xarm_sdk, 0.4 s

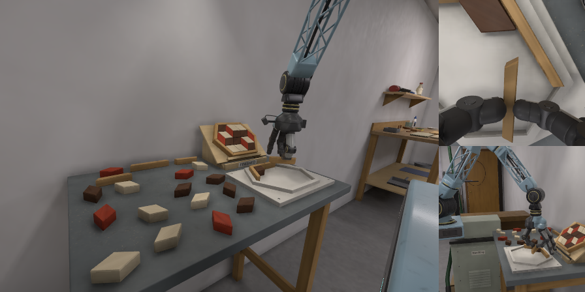R 531 -371 78, 0 0 -100, 71 -70 0, 6, tips 0 -18 158, 30 96 176, 0 11 160, -30 95 177. Base. Camera 183 343 295, 68 -69 -24, -70 -71 7
arm.set_servo_cartesian([531.0, -371.2, 78.0, 179.9, -0.1, 45.5])
arm.set_gripper_position(34)
arm.move_thumb(0.0, -18.1, 158.3)
arm.move_index(30.3, 95.6, 176.1)
arm.move_middle(0.0, 11.2, 160.5)
arm.move_ring(-30.3, 94.7, 176.6)
base.move(0.0, 0.0, 0.0)

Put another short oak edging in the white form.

arm.set_servo_cartesian([535.3, -422.7, 73.1, 179.7, 0.0, 24.3])
arm.set_gripper_position(0)
arm.move_thumb(0.0, -13.6, 155.7)
arm.move_index(30.3, 95.3, 176.3)
arm.move_middle(0.0, 4.2, 156.4)
arm.move_ring(-30.3, 94.6, 176.6)
